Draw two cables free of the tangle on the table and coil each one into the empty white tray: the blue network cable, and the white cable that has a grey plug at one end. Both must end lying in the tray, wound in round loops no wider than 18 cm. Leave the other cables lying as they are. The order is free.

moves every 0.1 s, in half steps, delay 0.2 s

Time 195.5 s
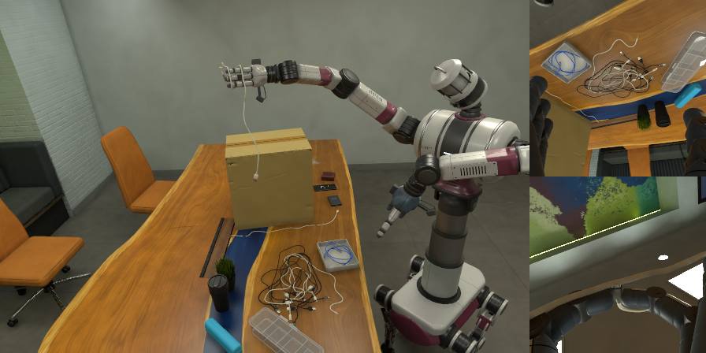C527 R461563568404496474527480406005t500487629i523585642m500510630r477587641e578591628 L590676495467591524442500419126t500576645i523426647m500426647r477426647e684606456

R500496498460498490500e458564506
R500494500462498490500e456572496
R500494502462498492500e459572486
R500494504470500495500e471556483
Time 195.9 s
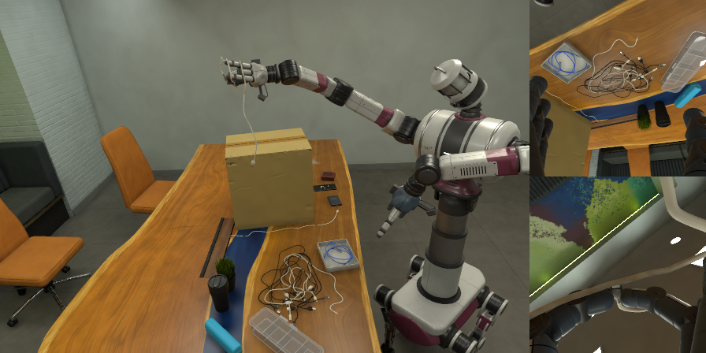C527 R462562567404495474525447419005t500487629i523585642m500510630r477587641e573599629 L590676495466591524442500419126t500576645i523426647m500426647r477426647e684606456

R500496504484500497500
R502496500
hold
hold
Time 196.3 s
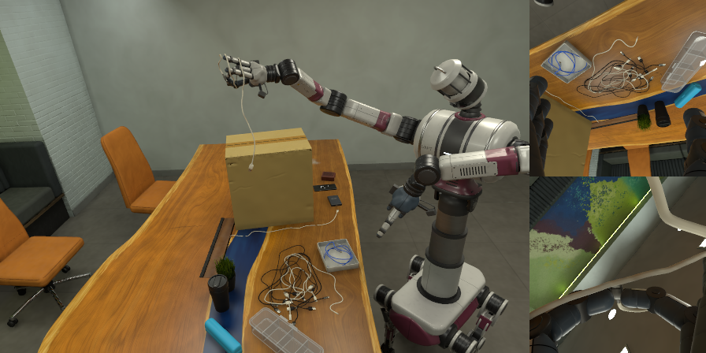C527 R461562568404495474522433429005t500487629i523585642m500510630r477587641e566610627 L590676495467591524442500419126t500576645i523426647m500426647r477426647e684606456

hold
hold
hold
hold
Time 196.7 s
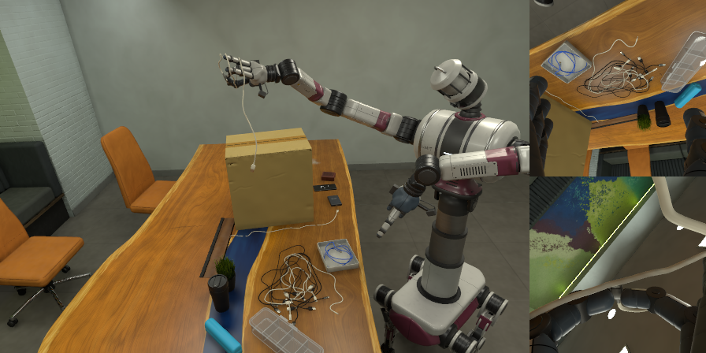C527 R462562568404495474523433429005t500487629i523585642m500510630r477587641e566610627 L590676495467591524442500419126t500576645i523426647m500426647r477426647e684606456

hold
R500500498
hold
hold
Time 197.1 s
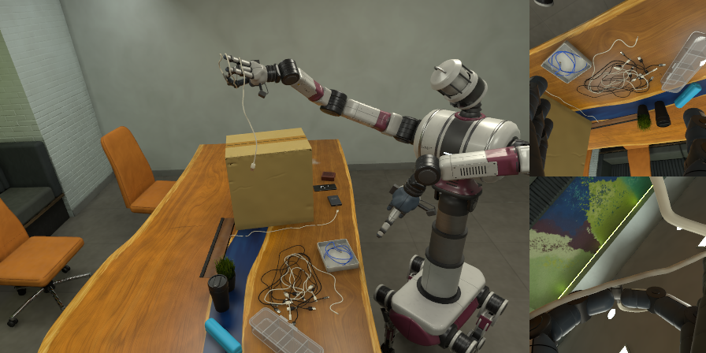C527 R462561568404495474523433429005t500487629i523585642m500510630r477587641e566610627 L590676495467591524442500419126t500576645i523426647m500426647r477426647e684606456

hold
hold
hold
hold
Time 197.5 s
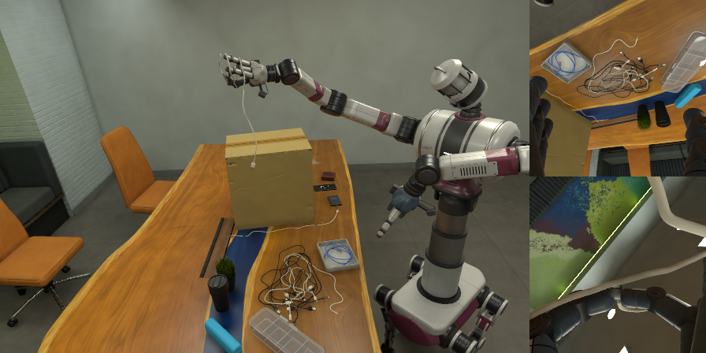C527 R462561567404495474523433429005t500487629i523585642m500510630r477587641e566610626 L590676495467591524442500419126t500576645i523426647m500426647r477426647e684606456

hold
hold
hold
hold
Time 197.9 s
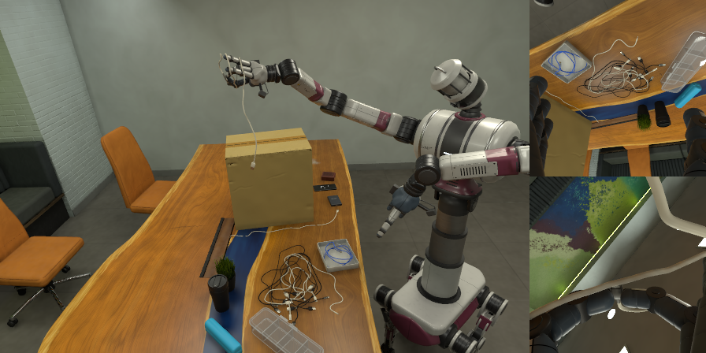C527 R462561567404495474523433429005t500487629i523585642m500510630r477587641e566610626 L590676495467591524442500419126t500576645i523426647m500426647r477426647e684606456

hold
hold
hold
hold
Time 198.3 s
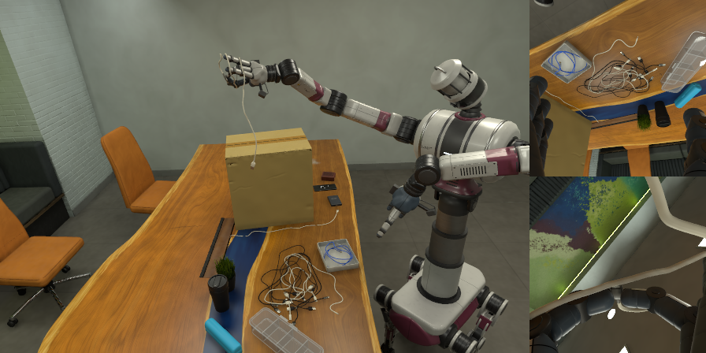C527 R462561567404495474523433429005t500487629i523585642m500510630r477587641e566610626 L590676495467591524442500419126t500576645i523426647m500426647r477426647e684606456

hold
hold
hold
hold
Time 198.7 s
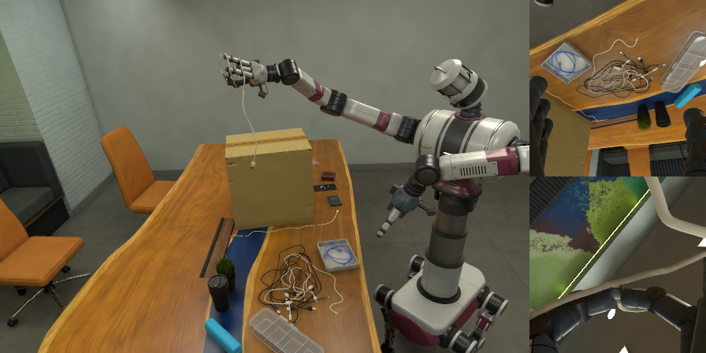C527 R462561567404495474523433429005t500487629i523585642m500510630r477587641e566610626 L590676495467591524442500419126t500576645i523426647m500426647r477426647e684606456

R510518504502500492500
R520542509505498484500
R531566515507496476500
R539584518509496470500
R543590518512496467500
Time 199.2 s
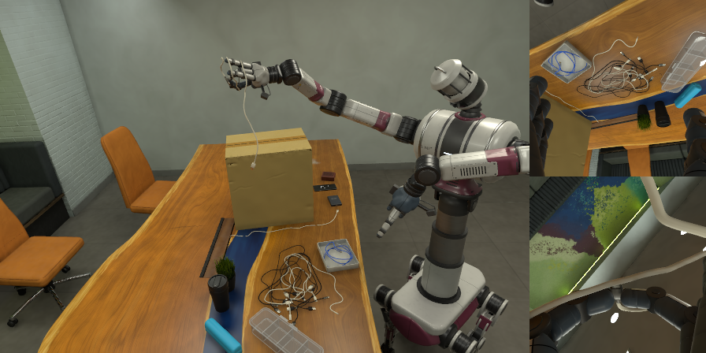C527 R464566568404500473520433428005t500487629i523585642m500510630r477587641e566611630 L590676495467591524442500419126t500576645i523426647m500426647r477426647e684606456

R545592518512496465500
R547592518512496465500
R547592518512496465500
R547592518512496463500
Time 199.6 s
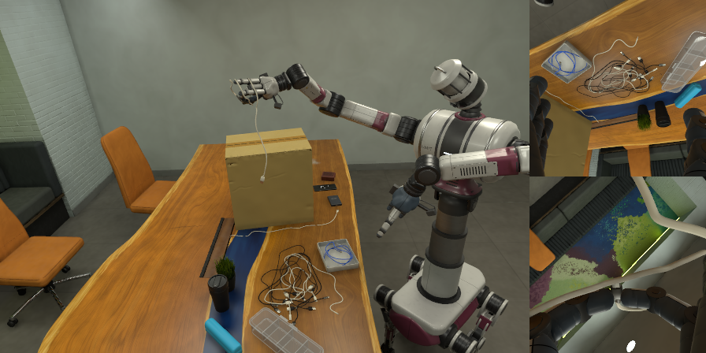C527 R473585572407524472507436424005t500487629i523585642m500510630r477587641e567616641 L590676495467591524442500419126t500576645i523426647m500426647r477426647e684606456

R547592518510494464500
R549592518505490470500
R551592520501486474500
R553590520497482476500
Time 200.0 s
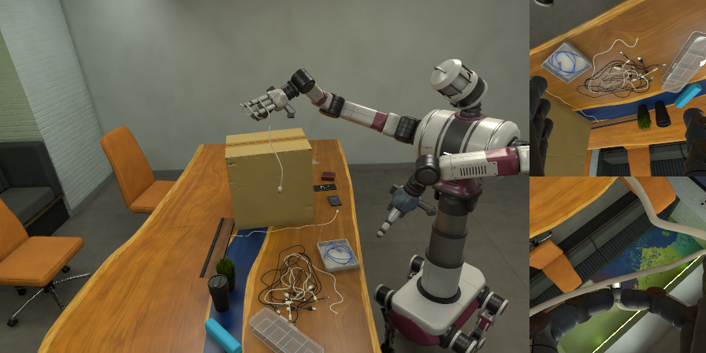C527 R483605576417548472494441419005t500487629i523585642m500510630r477587641e568620649 L590676495467591524442500419126t500576645i523426647m500426647r477426647e684606456

R555588519495482478500
R555588517495482480500
R557588517495480480500
R557588519495480480500
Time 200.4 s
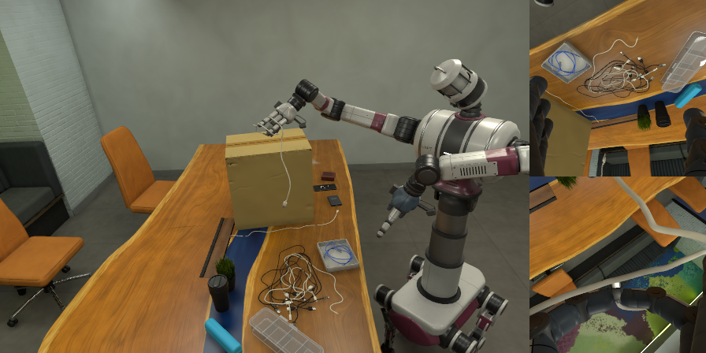C527 R495625580430560462494442419005t500487629i523585642m500510630r477587641e572628661 L590676495467591524442500419126t500576645i523426647m500426647r477426647e684606456

R557590519495480480500
R559588515495480480500
R559586513495480480500
R559588513495478480500
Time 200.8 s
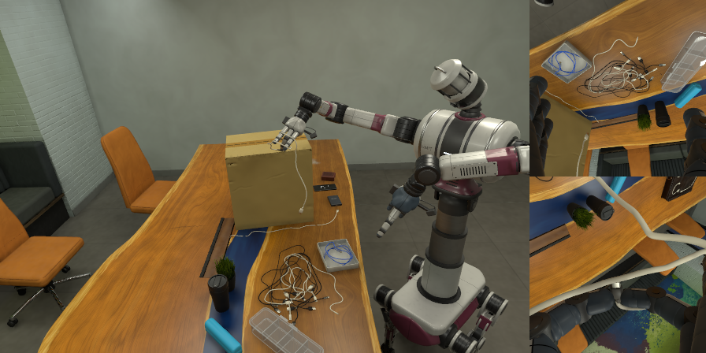C527 R508644583444567451497439420005t500487629i523585642m500510630r477587641e579637673 L590676495467591524442500419126t500576645i523426647m500426647r477426647e684606456

R557588515493474482500
R557586513493470482500
R559588513493468482500
R560588511493468482500
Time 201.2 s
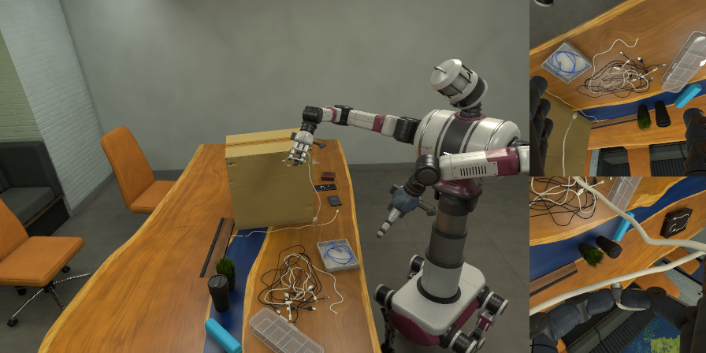C527 R521663585462571441501436423005t500487629i523585642m500510630r477587641e588643682 L590676495467591524442500419126t500576645i523426647m500426647r477426647e684606456

R558588511493470482500
R558586509493470482500
R558584509493470484500e510500508
R548568506495474488500
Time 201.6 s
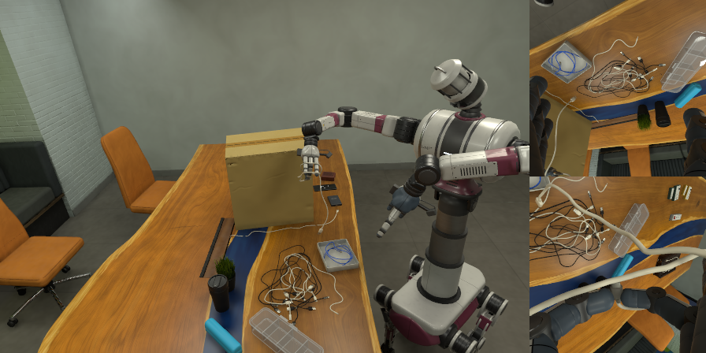C527 R535682587486571431510432428005t500487629i523585642m500510630r477587641e595647687 L590676495467591524442500419126t500576645i523426647m500426647r477426647e684606456

R534550506496482490500
R516526503
R506508502500496498500
R500500500
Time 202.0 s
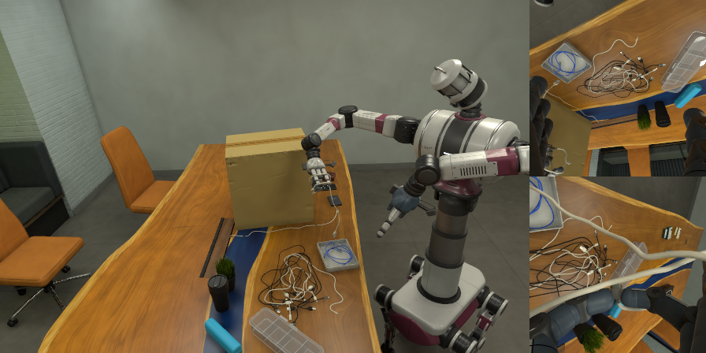C527 R545696589506568427516427433005t500487629i523585642m500510630r477587641e596648688 L590676495467591524442500419126t500576645i523426647m500426647r477426647e684606456

hold
hold
hold
hold
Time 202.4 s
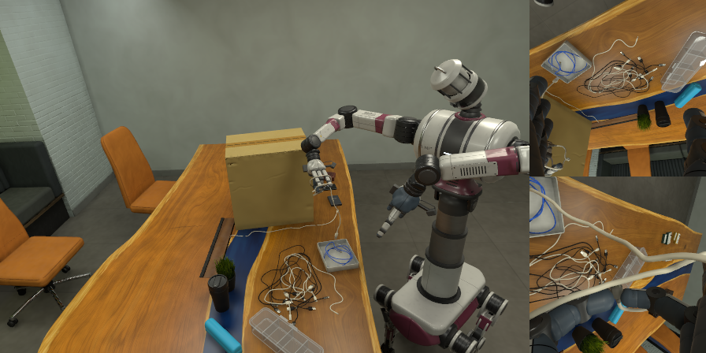C527 R546697589508568427516427434005t500487629i523585642m500510630r477587641e596648688 L590676495467591524442500419126t500576645i523426647m500426647r477426647e684606456

hold
hold
hold
hold
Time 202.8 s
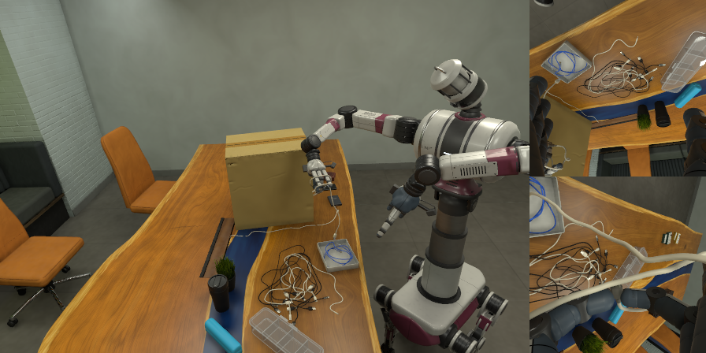C527 R546697589508568427516427434005t500487629i523585642m500510630r477587641e596648688 L590676495467591524442500419126t500576645i523426647m500426647r477426647e684606456

hold
hold
hold
hold
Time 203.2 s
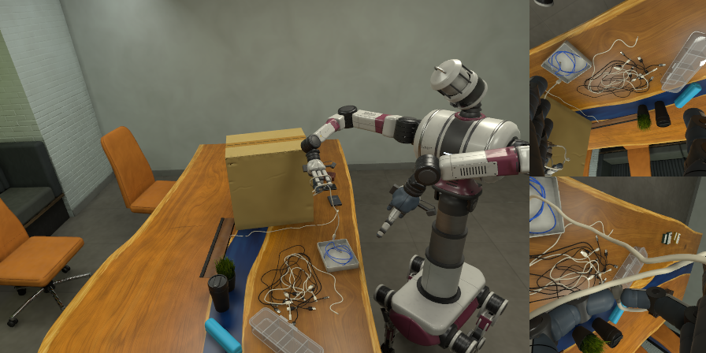C527 R546697589508568427516427434005t500487629i523585642m500510630r477587641e596648688 L590676495467591524442500419126t500576645i523426647m500426647r477426647e684606456

hold
hold
hold
hold
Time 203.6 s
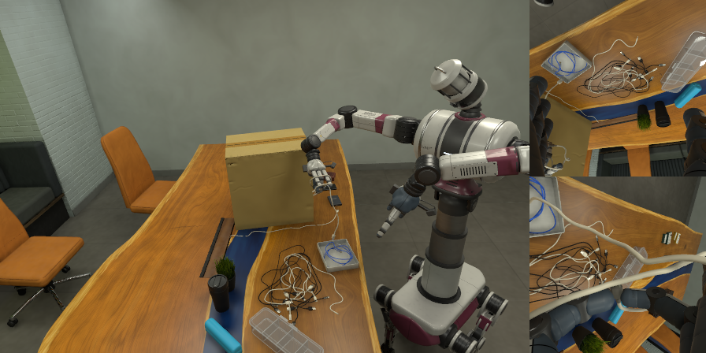C527 R546697589508568427516427434005t500487629i523585642m500510630r477587641e596648688 L590676495467591524442500419126t500576645i523426647m500426647r477426647e684606456

hold
hold
hold
hold
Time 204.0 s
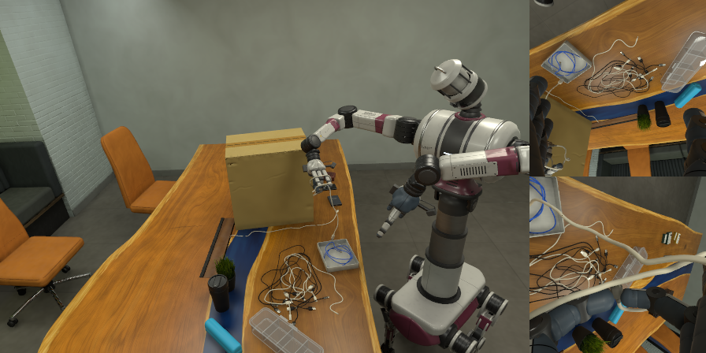C527 R546697589508568427516427434005t500487629i523585642m500510630r477587641e596648688 L590676495467591524442500419126t500576645i523426647m500426647r477426647e684606456

hold
hold
hold
R502502498
R503514488500502500500
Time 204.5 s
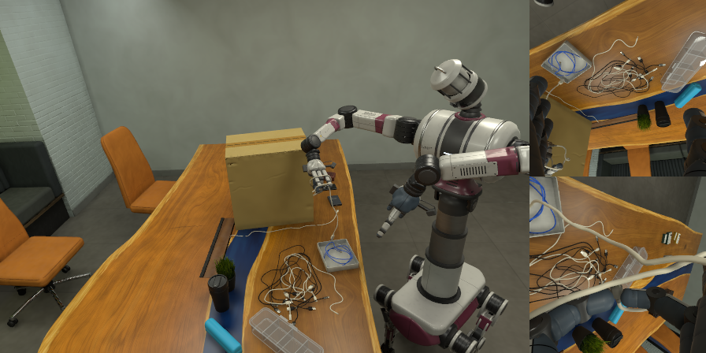C527 R546697589508568427516427434005t500487629i523585642m500510630r477587641e596648688 L590676495467591524442500419126t500576645i523426647m500426647r477426647e684606456

R503524476
R505530470502502500500
R505532470
R505532472500502500500
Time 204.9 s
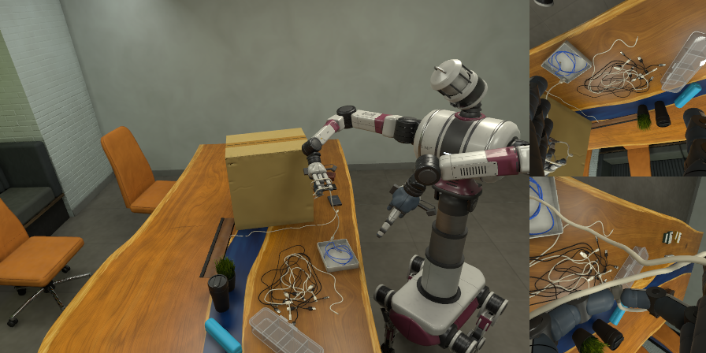C527 R546701585507568427516427433005t500487629i523585642m500510630r477587641e594648687 L590676495467591524442500419126t500576645i523426647m500426647r477426647e684606456

R503530472500504500500
R505530472
R505530472500502500500
R505530470500502500500
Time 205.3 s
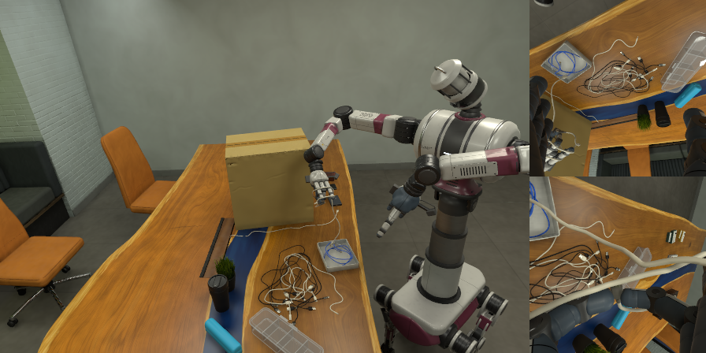C527 R547708579506569427514428433005t500487629i523585642m500510630r477587641e590647684 L590676495467591524442500419126t500576645i523426647m500426647r477426647e684606456

R503530470500504500500
R503530470
R503530476500502500500
R496520494500506500500
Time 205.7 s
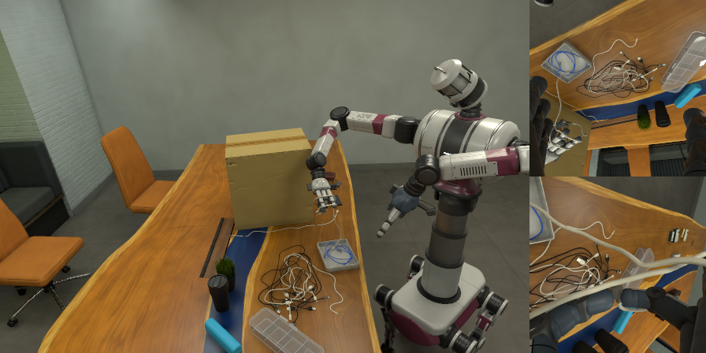C527 R548714573505569427513427432005t500487629i523585642m500510630r477587641e585647679 L590676495467591524442500419126t500576645i523426647m500426647r477426647e684606456

R487510513502510500500
R478506533502512500500
R470508543504516500500
R468512545504518500500
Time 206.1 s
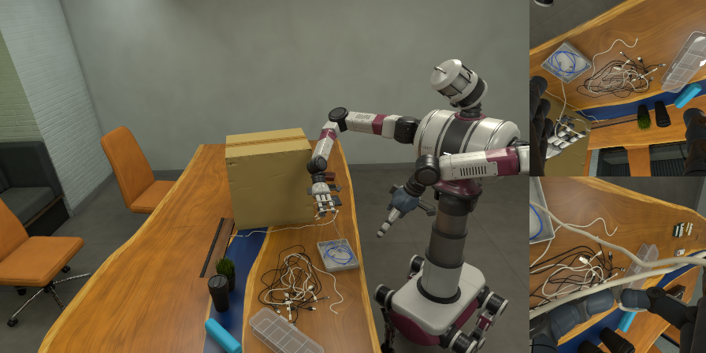C527 R546718572501569428509428431005t500487629i523585642m500510630r477587641e583647677 L590676495467591524442500419126t500576645i523426647m500426647r477426647e684606456

R470514545504518500500
R474518547504516500500
R478522547504518500500
R482528545504518500500
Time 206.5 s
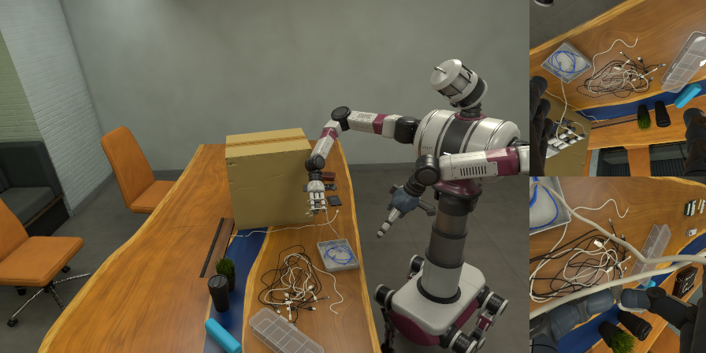C527 R540721582492571430500430429005t500487629i523585642m500510630r477587641e587647681 L590676495467591524442500419126t500576645i523426647m500426647r477426647e684606456

R488530541504516500500
R498534538504512500500
R506538534
R515544531502500500500
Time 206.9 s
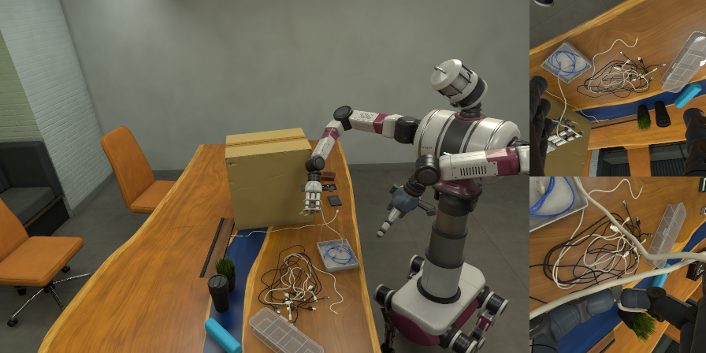C527 R537727592484573433492432427005t500487629i523585642m500510630r477587641e591648684 L590676495467591524442500419126t500576645i523426647m500426647r477426647e684606456

R519544525502496500500
R517538519
R513528513500498500500
R508514506
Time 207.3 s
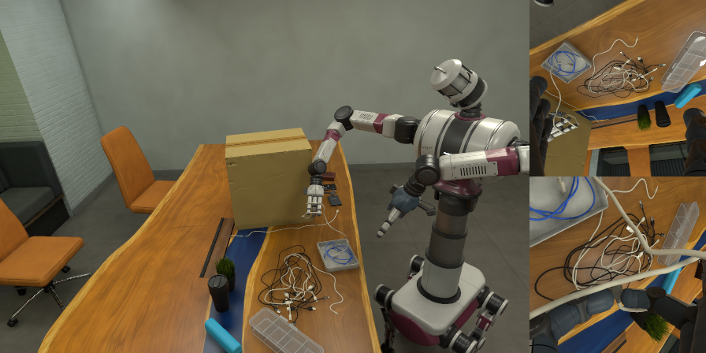C527 R539735597484574434491433427005t500487629i523585642m500510630r477587641e593649686 L590676495467591524442500419126t500576645i523426647m500426647r477426647e684606456

hold
R500500500
hold
hold
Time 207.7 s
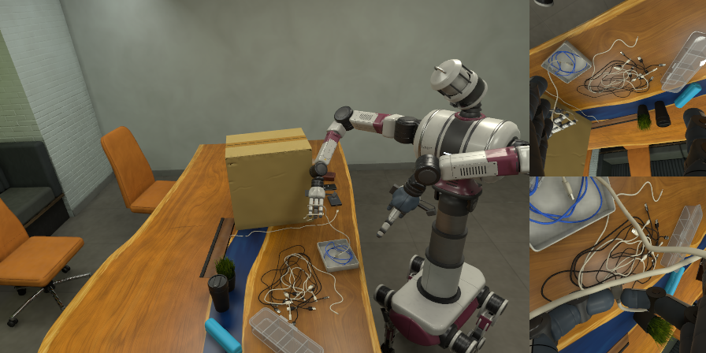C527 R541738599484574434492433427005t500487629i523585642m500510630r477587641e593649686 L590676495467591524442500419126t500576645i523426647m500426647r477426647e684606456

hold
hold
hold
hold
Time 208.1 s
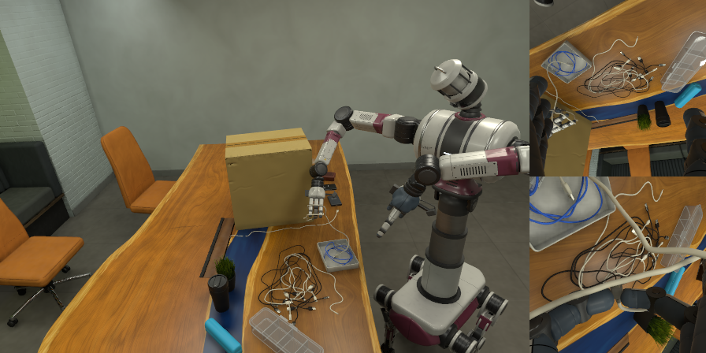C527 R541738599484574434492433427005t500487629i523585642m500510630r477587641e593649686 L590676495467591524442500419126t500576645i523426647m500426647r477426647e684606456

hold
hold
hold
hold
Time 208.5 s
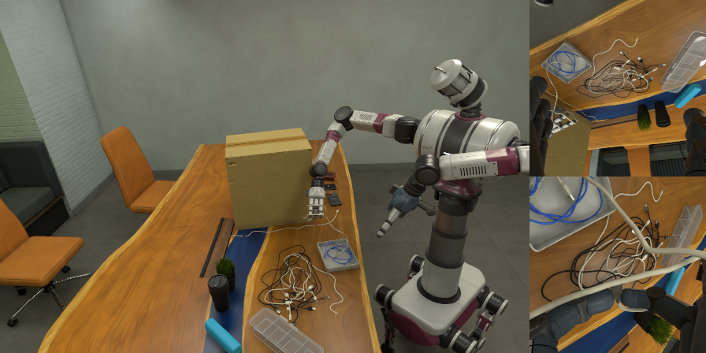C527 R541738599484574434492433427005t500487629i523585642m500510630r477587641e593649686 L590676495467591524442500419126t500576645i523426647m500426647r477426647e684606456

hold
hold
hold
hold
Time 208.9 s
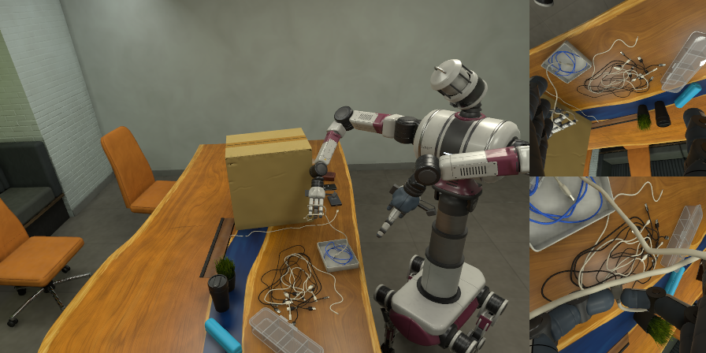C527 R541738599484574434492433427005t500487629i523585642m500510630r477587641e593649686 L590676495467591524442500419126t500576645i523426647m500426647r477426647e684606456

hold
hold
hold
hold
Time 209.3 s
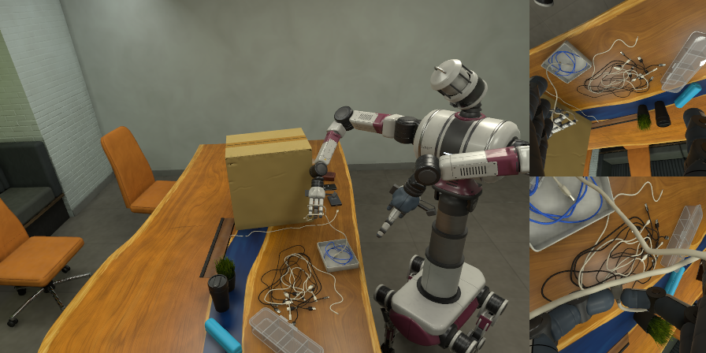C527 R541738599484574434492433427005t500487629i523585642m500510630r477587641e593649686 L590676495467591524442500419126t500576645i523426647m500426647r477426647e684606456

hold
hold
hold
hold
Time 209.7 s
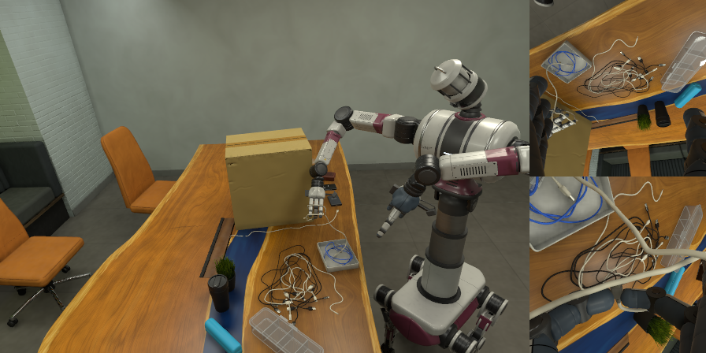C527 R541738599484574434492433427005t500487629i523585642m500510630r477587641e593649686 L590676495467591524442500419126t500576645i523426647m500426647r477426647e684606456

R504490492498496500500
R507478482498494500500
R511466472498490500500
R514456465498486500500
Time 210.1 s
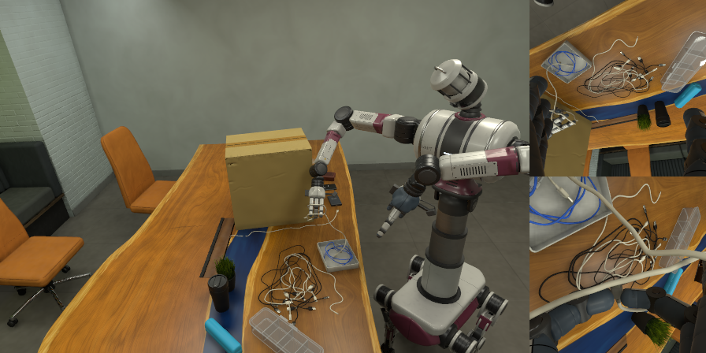C527 R542737598486573433493432427005t500487629i523585642m500510630r477587641e593649686 L590676495467591524442500419126t500576645i523426647m500426647r477426647e684606456

R514448463498486500500
R512444463498484500500
R508442464498480498500
R504438464498474498500
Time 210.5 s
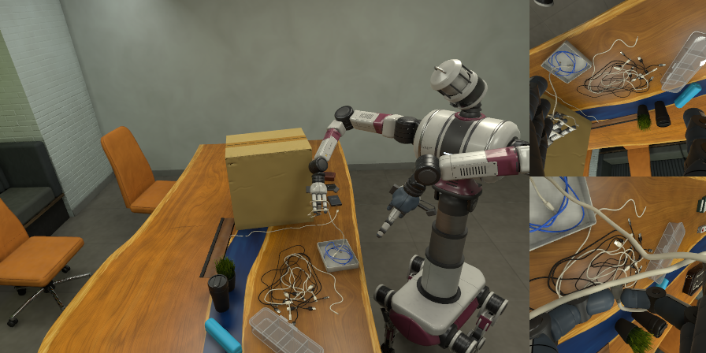C527 R544727591492572431500431427005t500487629i523585642m500510630r477587641e593649686 L590676495467591524442500419126t500576645i523426647m500426647r477426647e684606456

R499438468498468500500
R499438470500466500500
R497444472500468500500
R495452474500466500500
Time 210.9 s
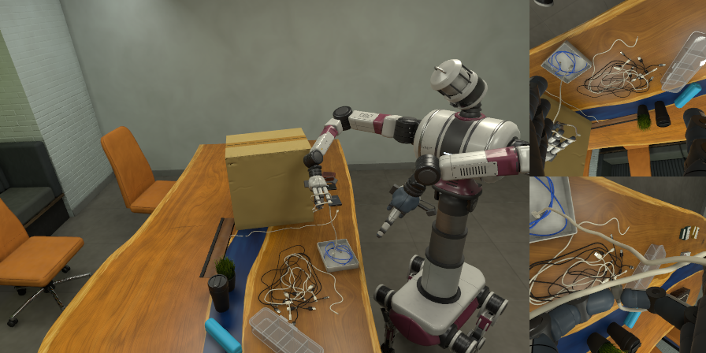C527 R545714583506572431515431430005t500487629i523585642m500510630r477587641e590648683 L590676495467591524442500419126t500576645i523426647m500426647r477426647e684606456

R493464476502464500500
R493474478502464500500
R495484480502464500500
R497492482502464502500e462494454
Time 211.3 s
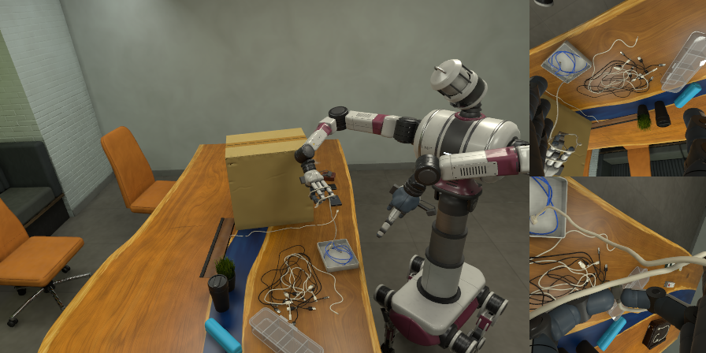C527 R545705578523573435533431435005t500487629i523585642m500510630r477587641e582645676 L590676495467591524442500419126t500576645i523426647m500426647r477426647e684606456

R497498484502464502500e466498454
R497502486502464502500
R497502486504466502500
R499502488504466502500
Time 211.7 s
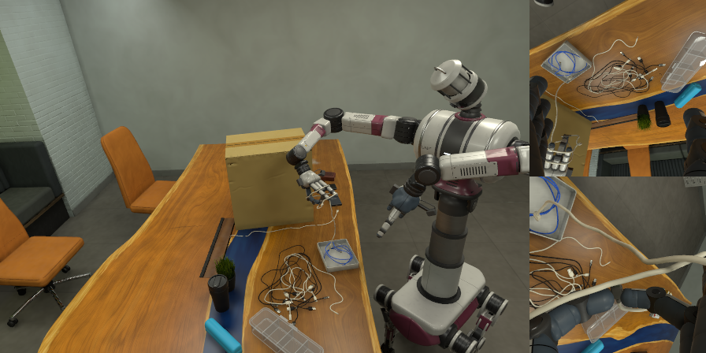C527 R544703575539574445550433445005t500487629i523585642m500510630r477587641e574643666 L590676495467591524442500419126t500576645i523426647m500426647r477426647e684606456

R500502490504464504500
R502502492504464506500
R502502492504464504500
R502502492504466504500
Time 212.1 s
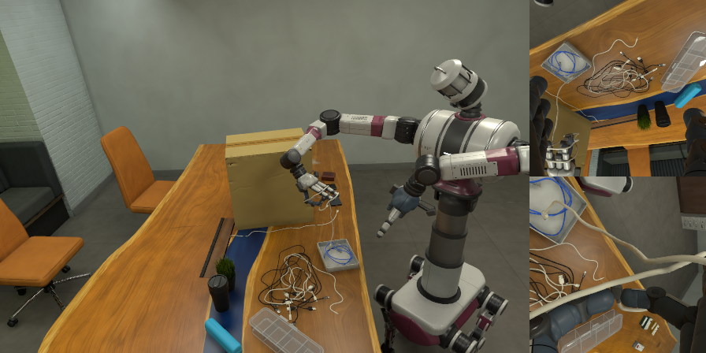C527 R544704573550576458564435459005t500487629i523585642m500510630r477587641e568642655 L590676495467591524442500419126t500576645i523426647m500426647r477426647e684606456

R502502494504472504500
R502502496502480502500
R502500498
hold
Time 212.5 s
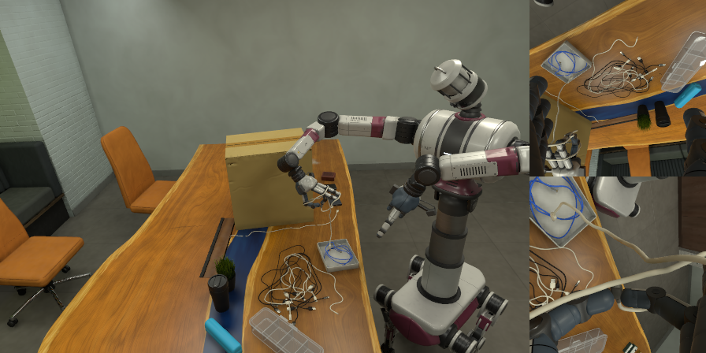C527 R545704572556578471573438472005t500487629i523585642m500510630r477587641e564641646 L590676495467591524442500419126t500576645i523426647m500426647r477426647e684606456

R500500500500500502500
hold
hold
hold
